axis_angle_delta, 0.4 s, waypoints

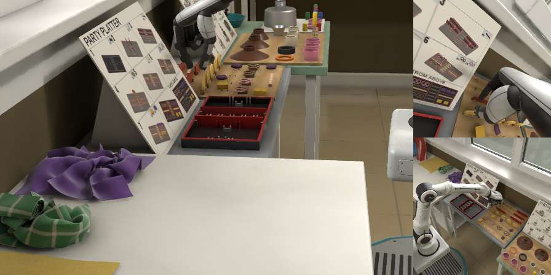R 697 -79 823, 0 -3 -100, 99 -17 1, 5, tips 21 47 177, 22 85 178, 9 62 105, -14 57 93, -30 55 85. Base. Camera 169 1582 1266, 27 -89 -35, -96 -28 -4

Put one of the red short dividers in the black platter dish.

position: 3.7 -4.3 -1.4; rotation: 0.09 0.02 1.00 13.2; gripper: 0.5; thumb: 0.0 0.0 0.0; index: 0.0 0.0 0.0; middle: 0.0 0.0 0.0; ring: 0.0 0.1 -0.1; little: 0.0 0.0 0.0
base: 0.0 0.0 0.0
